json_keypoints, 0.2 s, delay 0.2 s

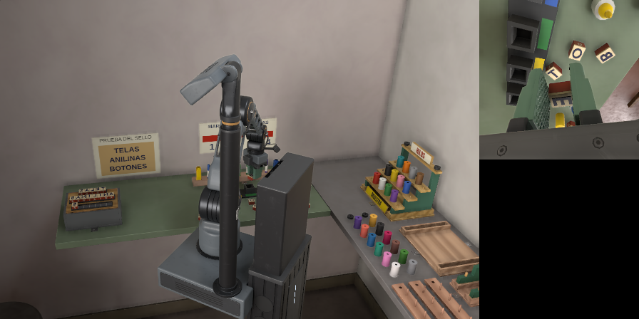R 132 -429 124, 0 0 -100, -91 41 0, 23. Base. Camera -564 1139 1095, 39 -79 -47, -89 -45 3
{"arm": {"points": [132.4, -429.4, 243.8, 151.9, -437.7, 123.7, 112.6, -420.1, 123.9]}, "base": [0.0, 0.0, 0.000]}

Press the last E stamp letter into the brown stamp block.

{"arm": {"points": [219.0, -343.0, 243.9, 228.2, -346.9, 123.9, 210.6, -337.3, 123.9]}}
